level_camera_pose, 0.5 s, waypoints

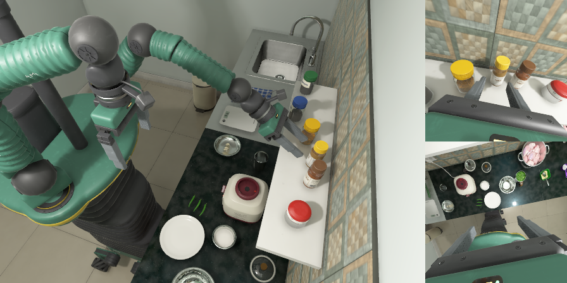R -185 492 380, 0 100 0, -30 0 -95, 110. L 271 665 503, 75 57 -33, -41 0 -91, 55. Camera 1221, 0 79 62, 100 0 0
R454623345500600500470500405110 L568666376575557467459500409055

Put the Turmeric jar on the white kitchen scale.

L558666399574564481475500403069
